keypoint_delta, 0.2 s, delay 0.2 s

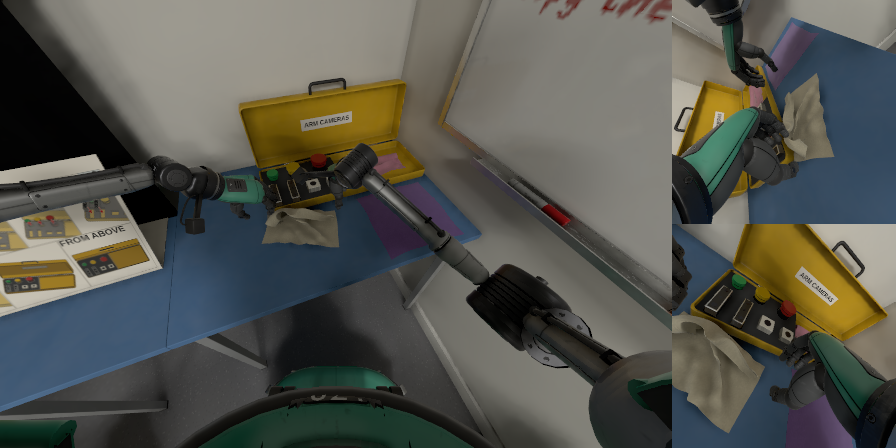R 1 440 441, -1 100 5, -17 -5 98, 42, tips 15 18 124, 21 75 125, 4 75 125, -13 76 122, -28 77 109. L -205 444 387, -8 96 26, -94 1 -34, 42, tips 15 -18 124, 21 -75 126, 4 -76 126, -13 -76 121, -27 -78 109. Base. Head 0 46. Camera 1314, 0 79 62, 100 0 0

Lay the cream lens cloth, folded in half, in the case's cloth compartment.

R502500485500499490502500503t500497500i500502500m500503500r500503500l500504500 L501497509497504453491505490t500503500i500498500m500497500r500496500l500497500 B500500500
